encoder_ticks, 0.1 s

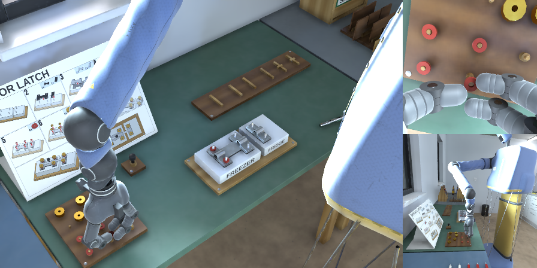R joints 81 -8 -118 85 -63 -7 -77, 598 251 40, 0 0 -100, -16 -99 0, 3, tips 0 -15 158, 15 16 161, -15 5 158. Torso joints 877. Base. Camera 48 766 1111, 36 -61 -71, -86 -52 1
2969,1962,706,3019,1337,1967,1166,3,0,-15,158,15,16,161,-15,5,158,877,0,0,2048

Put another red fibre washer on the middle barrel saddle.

2998,1991,726,3083,1317,1966,1200,0,0,-10,156,15,9,158,-15,5,158,877,0,0,2048
